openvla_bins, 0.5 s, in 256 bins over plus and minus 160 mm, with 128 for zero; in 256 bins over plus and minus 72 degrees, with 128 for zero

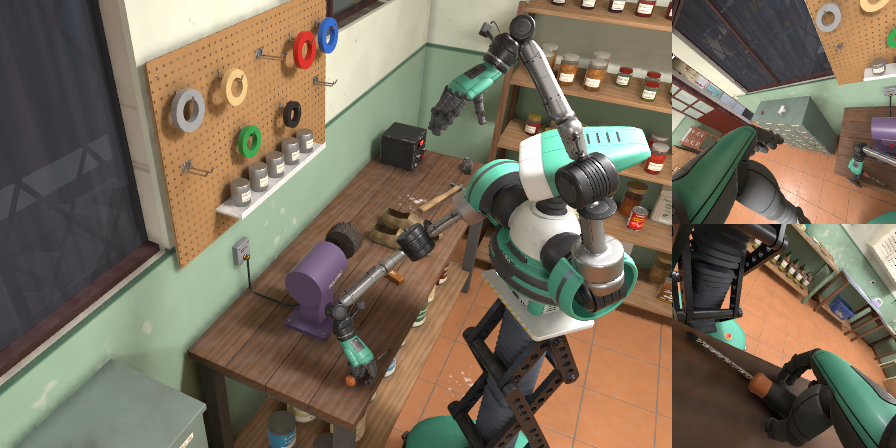R 75 459 1768, -6 84 54, 74 40 -54, 53, tips 15 13 124, 24 81 125, 6 80 125, -10 40 63, -22 39 58. L 264 -218 1241, -2 82 57, 95 -16 26, 96, tips 15 12 123, 21 -106 124, 4 -106 125, -13 -107 122, -28 -104 102. Camera 1408, 2 -82 -57

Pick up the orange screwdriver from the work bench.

129 102 110 127 151 139 143 128 128 128 128 128 128 128 128 128 128 128 130 128 128 128 128 128 128 128 128 128 255 128 128 128 128 128 128 128 128 128 128 128 128 128 128 128
